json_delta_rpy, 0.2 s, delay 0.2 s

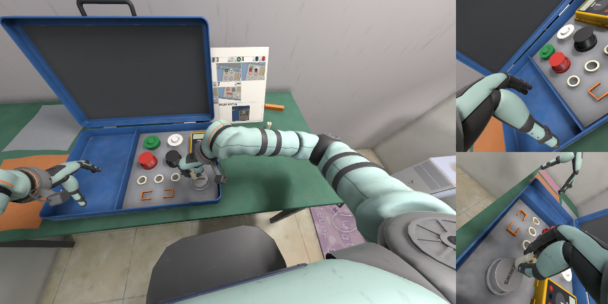R 366 41 868, 0 -1 -100, 25 97 -1, 14, tips 13 25 105, 18 52 105, 3 52 106. L 360 308 919, -10 0 -99, -99 1 10, 81, tips 13 10 103, 18 -89 104, 3 -89 105. Base. Head -12 49. Camera 149 -14 1325, 52 -13 -85, -20 -98 3

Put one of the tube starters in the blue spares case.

{"right": {"position": {"x": 9.8, "y": 40.5, "z": 0.5}, "rotation": {"roll": -0.1, "pitch": -0.3, "yaw": 3.2}, "grip": 0.00}}
